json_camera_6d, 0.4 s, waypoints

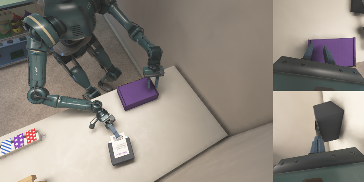R -105 242 812, 63 72 -31, -6 44 90, 0. L 97 -32 899, 1 80 59, -99 10 -11, 34. Base. Camera 915, 4 -48 -88
{"right": {"position": [-0.105, 0.242, 0.812], "rotation": [-0.778, 0.542, -0.318, -0.063, 0.436, 0.898], "gripper": 0.000}, "left": {"position": [0.097, -0.032, 0.899], "rotation": [0.150, 0.585, -0.797, -0.989, 0.100, -0.113], "gripper": 0.034}, "base": [0.000, 0.000, 0.000]}

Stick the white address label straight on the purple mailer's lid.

{"right": {"position": [-0.106, 0.235, 0.805], "rotation": [-0.778, 0.541, -0.319, -0.065, 0.436, 0.897], "gripper": 0.000}, "left": {"position": [0.097, -0.030, 0.900], "rotation": [0.150, 0.585, -0.797, -0.989, 0.100, -0.113], "gripper": 0.034}, "base": [0.000, 0.000, 0.000]}
